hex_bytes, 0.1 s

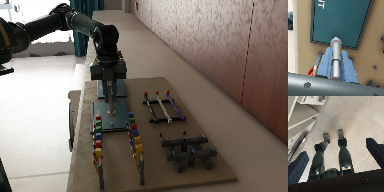R -362 223 325, 0 100 0, -58 0 -82, 110. L -117 355 866, 0 100 0, 99 0 10, 15. Base. Camera 481, -1 37 93, 100 2 0

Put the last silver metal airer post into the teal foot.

8008008008008008000008087F9864800800800FFF800800800
